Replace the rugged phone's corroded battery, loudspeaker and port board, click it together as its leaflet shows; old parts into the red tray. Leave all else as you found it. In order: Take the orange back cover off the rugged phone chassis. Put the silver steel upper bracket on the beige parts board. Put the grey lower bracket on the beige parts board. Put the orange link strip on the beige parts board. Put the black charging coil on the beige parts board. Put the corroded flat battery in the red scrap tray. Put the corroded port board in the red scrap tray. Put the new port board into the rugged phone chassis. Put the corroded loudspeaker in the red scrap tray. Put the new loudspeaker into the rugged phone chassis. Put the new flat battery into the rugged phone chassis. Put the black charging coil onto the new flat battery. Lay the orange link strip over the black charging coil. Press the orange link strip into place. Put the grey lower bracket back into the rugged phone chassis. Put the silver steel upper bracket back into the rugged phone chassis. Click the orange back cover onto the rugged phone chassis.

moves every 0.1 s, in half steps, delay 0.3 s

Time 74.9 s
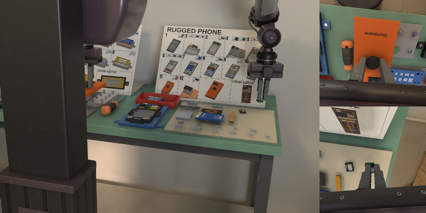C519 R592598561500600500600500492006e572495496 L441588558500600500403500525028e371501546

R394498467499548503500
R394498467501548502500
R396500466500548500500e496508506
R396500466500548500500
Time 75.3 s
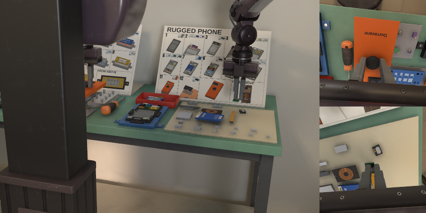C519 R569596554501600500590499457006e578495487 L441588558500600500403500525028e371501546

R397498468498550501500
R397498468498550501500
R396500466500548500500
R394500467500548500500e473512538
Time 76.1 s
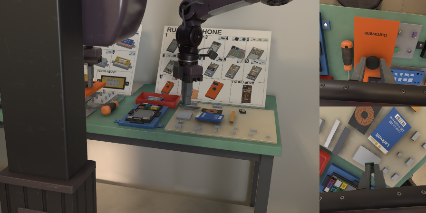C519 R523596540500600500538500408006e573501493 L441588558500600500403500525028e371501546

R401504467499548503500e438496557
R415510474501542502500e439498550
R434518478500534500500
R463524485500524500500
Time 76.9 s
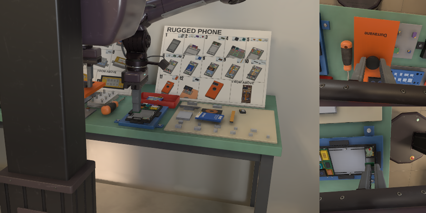C519 R486600529500600500477500403006e552503513 L441588558500600500403500525028e371501546

hold
hold
hold
R502500499
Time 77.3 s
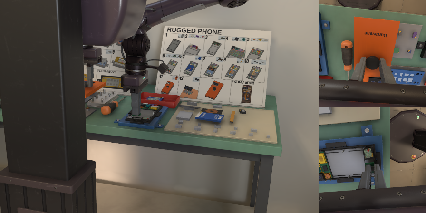C519 R486602529500600500474500403006e551504513 L441588558500600500403500525028e371501546

R504500500
hold
hold
hold
R501508497
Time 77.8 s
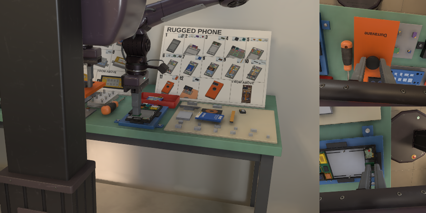C519 R486602529500600500474500403006e552504513 L441588558500600500403500525028e371501546

R503514497
R503516497
R501512497
R500506496
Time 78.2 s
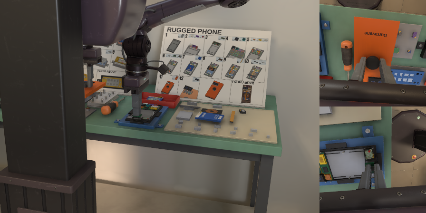C519 R487603529500600500474500403006e552505513 L441588558500600500403500525028e371501546

hold
hold
R501498497
R499492498
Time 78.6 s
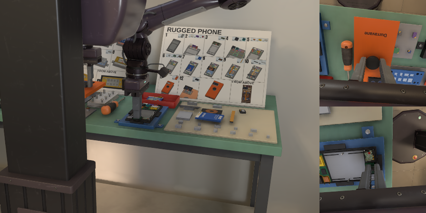C519 R487605529501600501474501403006e551506513 L441588558500600500403500525028e371501546

R499484498
R501482497
hold
hold
hold
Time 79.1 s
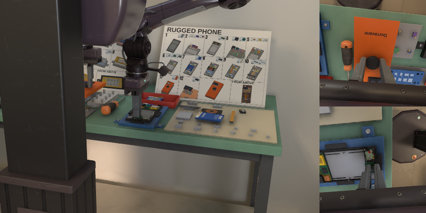C519 R487603529500600500474500403006e552505513 L441588558500600500403500525028e371501546

R499506498
R497514497
R498514496501502502500
R500512496
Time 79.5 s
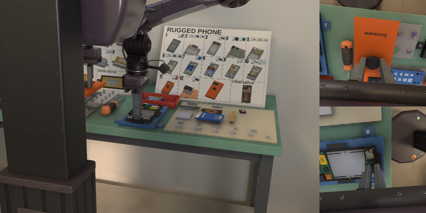C519 R487602529500600500474500403006e552504513 L441588558500600500403500525028e371501546

R503506497500500500500
R501504497
hold
hold
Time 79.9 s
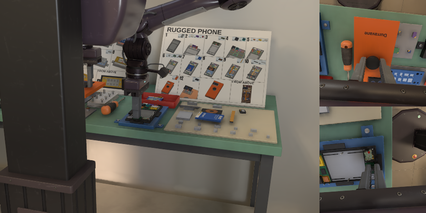C519 R486605529500600500474500404006e552506512 L441588558500600500403500525028e371501546

R502500499
hold
hold
hold
R501498497
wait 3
R499500498500500500510
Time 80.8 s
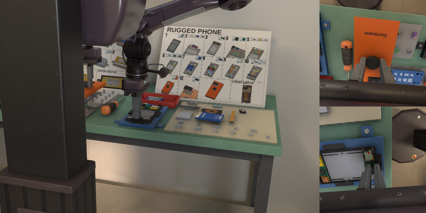C519 R486605529500600500474500403006e552506512 L441588558500600500403500525028e371501546

R499500498500500500508
hold
hold
hold
hold
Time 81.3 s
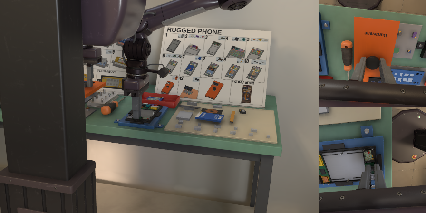C519 R486605529500600500474500403008e552506512 L441588558500600500403500525028e371501546

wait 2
R501498497 L501498497
hold
R501500497
R501504497
R501504497
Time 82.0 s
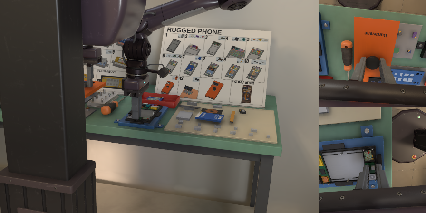C519 R486605529500600500474500403014e552506512 L441588558500600500403500525028e371501546

hold
hold
R501494497500500500510
R504484498
R519476498
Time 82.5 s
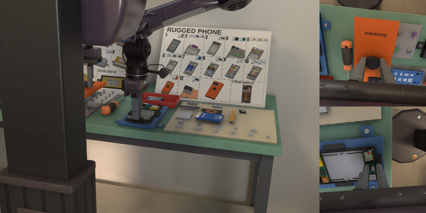C519 R486605529500600500474500403014e552506512 L441588558500600500403500525028e371501546

R531476495
R533484495
R524494496
R514498498
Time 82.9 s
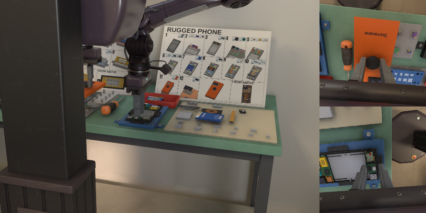C519 R489602529500600500474500403024e553505511 L441588558500600500403500525028e371501546

hold
hold
hold
hold
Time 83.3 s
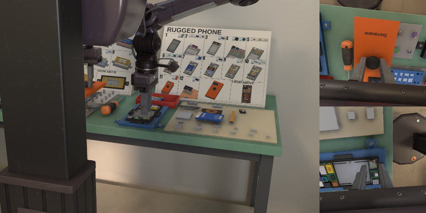C519 R494601529500600500474500403024e558503509 L441588558500600500403500525028e371501546

hold
R499514498
R499526498
R501524497
R501518497
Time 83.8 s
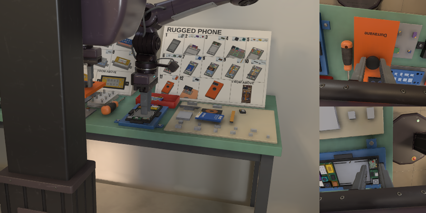C519 R494601529500600500474500403024e558503509 L441588558500600500403500525028e371501546

hold
hold
R501500497
hold
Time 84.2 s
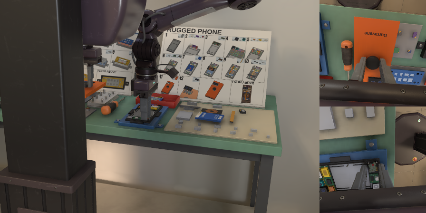C519 R493606529500600500474500403024e557506509 L441588558500600500403500525028e371501546

hold
hold
R499498498500500500476
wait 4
R503500501
R501502497
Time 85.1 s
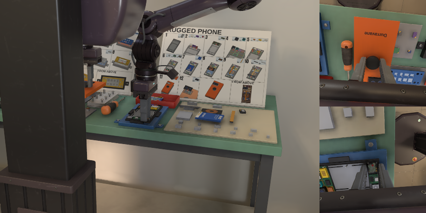C519 R493606529500600500474500403024e557506509 L441588558500600500403500525028e371501546

R501490497
R503476501
R508462518
R518454538
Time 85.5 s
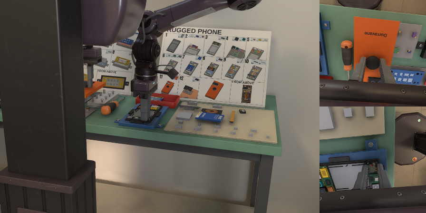C519 R493606529500600500474500403019e557506509 L441588558500600500403500525028e371501546

R530464565e502466506
R538482584
R540492594
R540496594
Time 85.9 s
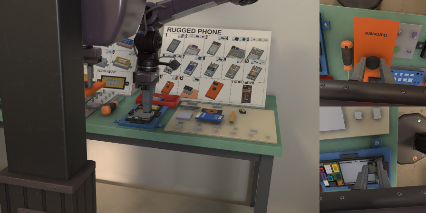C519 R495599533500600500474500403019e559502508 L441588558500600500403500525028e371501546

R540498594
R540498594
R542500593e457492527
R541502589
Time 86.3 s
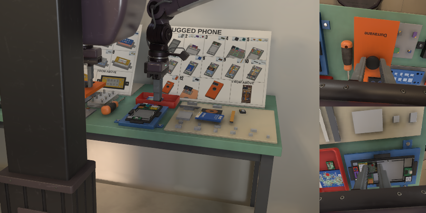C519 R503596551500600499474499403019e556498511 L441588558500600500403500525028e371501546

R536506578
R528512560
R517518534
R507520512
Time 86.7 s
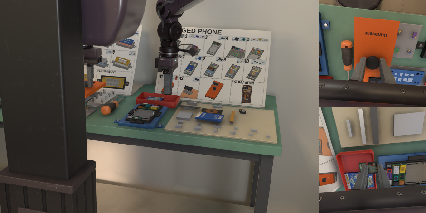C519 R513597574500600499474499403019e548497517 L441588558500600500403500525028e371501546

R502514499
hold
hold
hold
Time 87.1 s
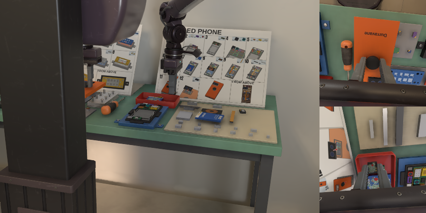C519 R517601584500600499474499403019e540500520 L441588558500600500403500525028e371501546

hold
hold
R502498495
hold
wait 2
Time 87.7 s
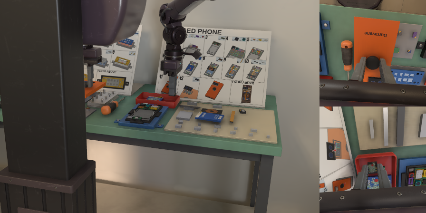C519 R517601584500600500474500403019e539500520 L441588558500600500403500525028e371501546

R498512496
R498526496
R500530496
R500526496
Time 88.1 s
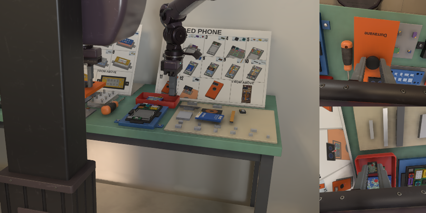C519 R517602584500600500474500403019e540500520 L441588558500600500403500525028e371501546

R500518496
R500512496
R500506496
hold
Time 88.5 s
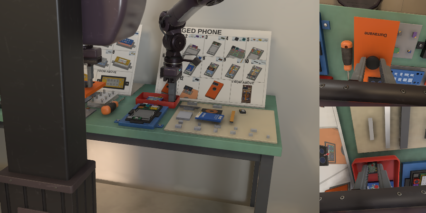C519 R517608584500600500474500403019e537504520 L441588558500600500403500525028e371501546

hold
R501498497
hold
hold
hold
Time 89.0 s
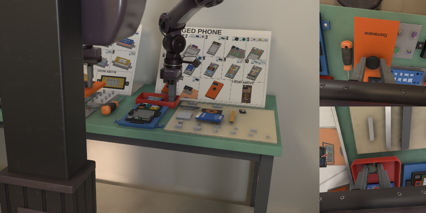C519 R517609584500600500474500403019e536505520 L441588558500600500403500525028e371501546

R500498496500500500510
R500498496500500500507
hold
hold
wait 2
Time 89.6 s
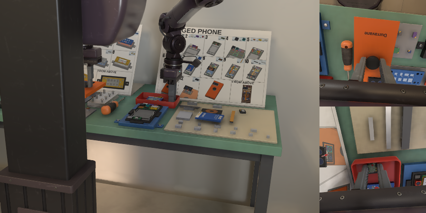C519 R517609584500600499474499403019e536505520 L441588558500600500403500525028e371501546

hold
hold
R500488496
R502476495502502499500
R509456492502516499500
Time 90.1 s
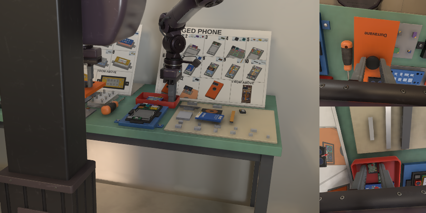C519 R517609584500600499474500403026e536505520 L441588558500600500403500525028e371501546

R524442485500530500500
R552448475501544502500
R576466465499552503500
R590482461498554501500
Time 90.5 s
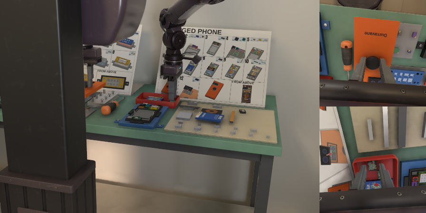C519 R517604583500600500469500405026e540502519 L441588558500600500403500525028e371501546

R592494460500554500500
R591500459500554500500
R592500460500554500500e544500461
R590498461500554500500e539498464
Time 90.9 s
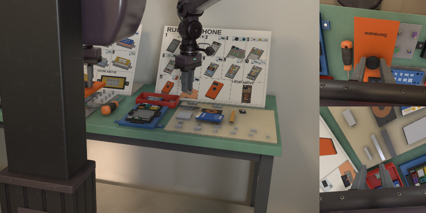C519 R532596577500600500437500423026e555499512 L441588558500600500403500525028e371501546

R590498461500554500500e535504461
R587500460500554500500e531504465
R586500463500552500500
R573498468500544500500
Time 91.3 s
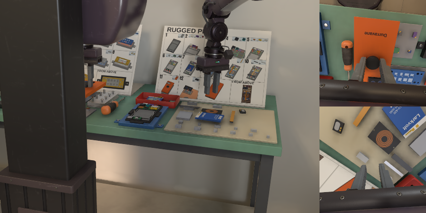C519 R553596569500600500411500455026e567499501 L441588558500600500403500525028e371501546

R558500473500536500500
R540504481500524500500
R521506489500512500500
R507504495499504498500
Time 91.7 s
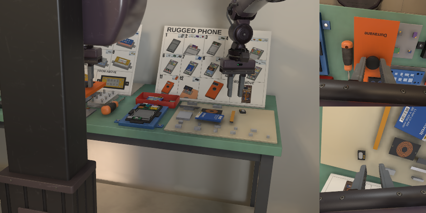C519 R572596562500600500400500493026e574499492 L441588558500600500403500525028e371501546

R499500498
hold
R498496496500500500500
hold
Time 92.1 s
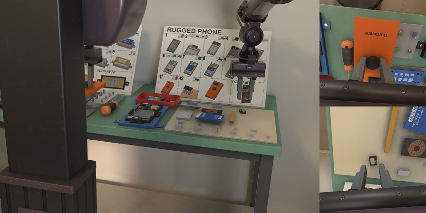C519 R578597559500600500400500505026e575500490 L441588558500600500403500525028e371501546

hold
R497498499
hold
R497508499
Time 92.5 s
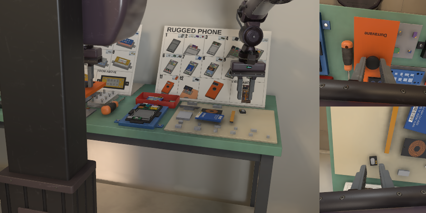C519 R578597559500600500400500505026e575500490 L441588558500600500403500525028e371501546

R496526500
R496538500
R497542499
R497534499
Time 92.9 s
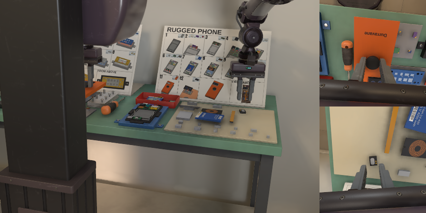C519 R578599559500600500400500505026e575501490 L441588558500600500403500525028e371501546

R498522496
R498512496
hold
hold
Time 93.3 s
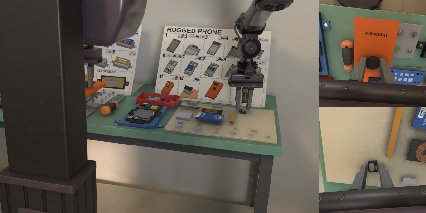C519 R578607560500600500400500505026e572505493 L441588558500600500403500525028e371501546

hold
hold
R497496499
R496496500
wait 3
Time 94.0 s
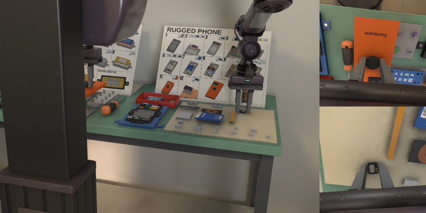C519 R578609559500600500400500505026e572506493 L441588558500600500403500525028e371501546

R498498496500500500474
hold
hold
hold
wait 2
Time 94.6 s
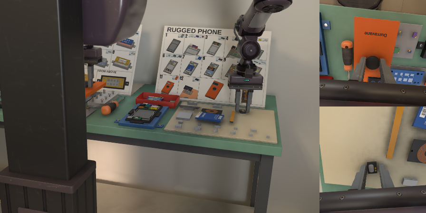C519 R577608560500600500400500505023e572506493 L441588558500600500403500525028e371501546

R497490499
R497480499
R491464495502494499500
R477448488500482500500
R452446479500472500500
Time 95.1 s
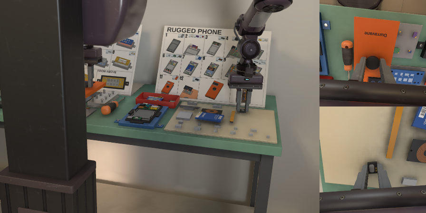C519 R577607560500600500400500505019e572506493 L441588558500600500403500525028e371501546

R424462470500464500500e513478486
R409480465500460500500e508486492
R404492463498458501500e502494499
R401498462498458501500
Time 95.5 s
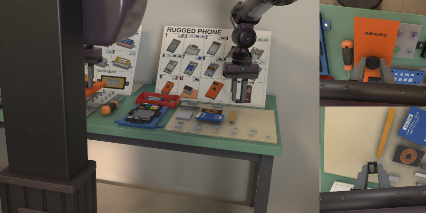C519 R570598557500600501401500489019e576501489 L441588558500600500403500525028e371501546

R401500462500458500500
R402498464500458500500
R401498462498460501500
R401500462498460501500
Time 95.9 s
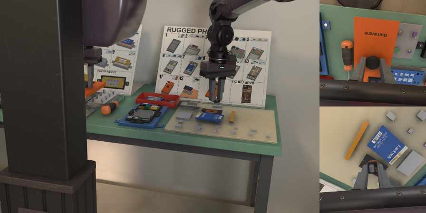C519 R549596549500600500409500458019e578499487 L441588558500600500403500525028e371501546

R404500463500458500500
R404498463501458502500e471504539
R404498463501460502500e465498545
R404500463500460500500e458490555
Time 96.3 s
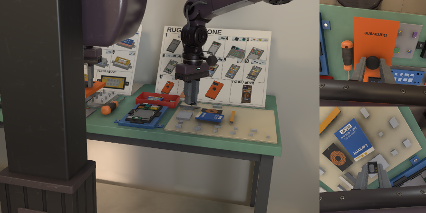C519 R527596541500600500427500432019e575501490 L441588558500600500403500525028e371501546

R404502463500458500500e450498556
R415508469500462500500e451510547
R432518473498468501500e455518537
R455524482501478502500e466518523
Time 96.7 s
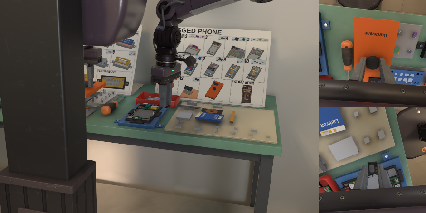C519 R506596533500600500452500412019e568500500 L441588558500600500403500525028e371501546

R480526489501486502500
R498518494
R501508497500498500500
hold
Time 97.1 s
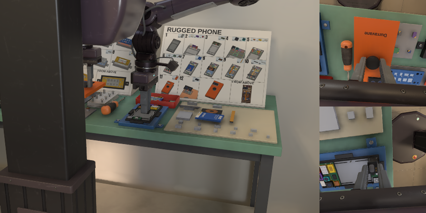C519 R493601529500600500472500404019e558503508 L441588558500600500403500525028e371501546

hold
hold
hold
hold
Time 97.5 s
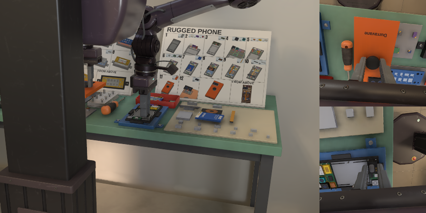C519 R493603529500600500474500403019e558505509 L441588558500600500403500525028e371501546

R504500498
hold
hold
hold
R501506497
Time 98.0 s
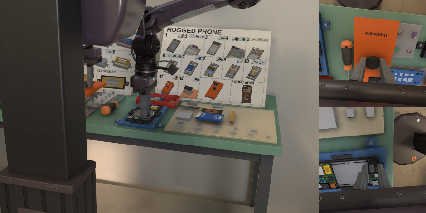C519 R493603529500600500474500403019e558504508 L441588558500600500403500525028e371501546

R501514497
R500514496
R501510497
R501506497
